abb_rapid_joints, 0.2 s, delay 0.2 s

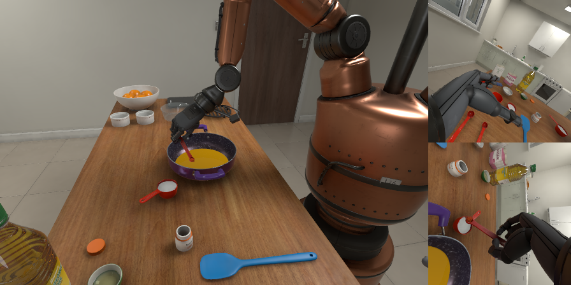R joints 40 35 2 121 15 -37 -65, 423 -468 178, -1 -45 -89, 99 -12 5, 4, tips 14 26 91, 16 48 92, 5 37 56, -8 35 50. L joints 22 68 4 86 93 57 -81, 575 71 210, -5 -98 -18, -100 5 0, 81, tips 13 10 103, 18 -89 104, 3 -89 105, -11 -90 102. Torso joints 211. Camera 853 -67 501, -73 -48 -49, -56 83 2
T_ROB_R: MoveAbsJ [40.0,35.3,2.3,120.9,14.8,-37.4,-64.8], vmax, fine, tool0;
T_ROB_R: g_MoveTo 4.0;
T_ROB_R: Set_thumb [14.3,25.7,90.6];
T_ROB_R: Set_index [15.7,47.8,92.0];
T_ROB_R: Set_middle [5.4,36.7,56.3];
T_ROB_R: Set_ring [-8.4,34.9,49.8];
T_ROB_L: MoveAbsJ [22.2,68.0,4.4,86.1,92.8,56.8,-80.6], vmax, fine, tool0;
T_ROB_L: g_MoveTo 80.6;
T_ROB_L: Set_thumb [12.6,10.3,103.3];
T_ROB_L: Set_index [17.8,-89.0,104.3];
T_ROB_L: Set_middle [3.3,-89.5,105.3];
T_ROB_L: Set_ring [-10.6,-90.1,102.1];
Set_torso [210.7];

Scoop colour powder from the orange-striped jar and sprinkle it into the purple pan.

T_ROB_R: MoveAbsJ [42.8,30.2,-1.3,127.9,14.9,-42.3,-68.9], vmax, fine, tool0;
T_ROB_R: g_MoveTo 0.3;
T_ROB_R: Set_thumb [14.4,28.6,89.4];
T_ROB_R: Set_index [16.3,43.9,90.0];
T_ROB_R: Set_middle [5.4,36.7,56.2];
T_ROB_R: Set_ring [-8.4,34.9,49.7];
T_ROB_L: MoveAbsJ [22.2,68.2,4.4,85.9,92.8,56.8,-80.7], vmax, fine, tool0;
Set_torso [212.2];
